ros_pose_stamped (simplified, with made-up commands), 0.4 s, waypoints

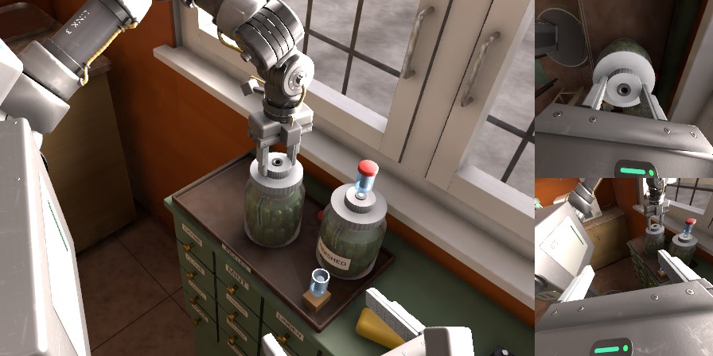R 378 -227 383, -7 94 -32, 100 7 0, 110. L 522 197 200, 0 0 -100, 99 14 0, 55. Camera 214 -415 803, 31 66 -69, 92 -39 5
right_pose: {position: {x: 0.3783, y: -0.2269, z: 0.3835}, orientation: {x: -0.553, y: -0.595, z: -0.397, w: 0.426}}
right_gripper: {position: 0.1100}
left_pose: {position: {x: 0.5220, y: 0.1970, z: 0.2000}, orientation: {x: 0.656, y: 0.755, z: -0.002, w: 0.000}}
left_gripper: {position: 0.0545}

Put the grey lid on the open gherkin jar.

right_pose: {position: {x: 0.3794, y: -0.2260, z: 0.3832}, orientation: {x: -0.553, y: -0.596, z: -0.397, w: 0.427}}
left_pose: {position: {x: 0.5219, y: 0.1975, z: 0.1944}, orientation: {x: 0.734, y: 0.679, z: -0.002, w: 0.000}}
left_gripper: {position: 0.0453}
